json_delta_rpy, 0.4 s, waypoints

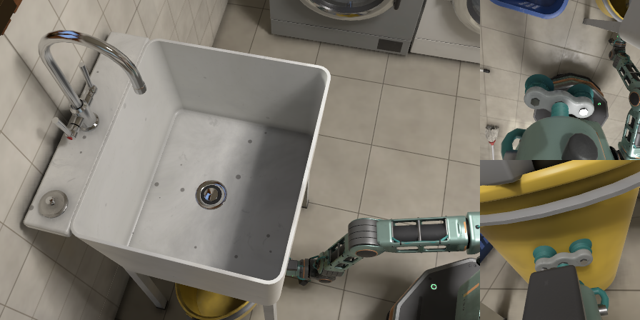R 690 -115 172, 98 18 2, 18 -98 2, 0. L 543 226 764, 0 0 -100, 0 -100 0, 40. Camera 507 353 1989, 19 -41 -89, -96 -26 -8

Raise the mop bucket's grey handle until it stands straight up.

{"right": {"position": {"x": 13.4, "y": 1.6, "z": -0.2}, "rotation": {"roll": 0.0, "pitch": 0.3, "yaw": 0.0}}, "left": {"position": {"x": 0.5, "y": -0.2, "z": -0.5}}}
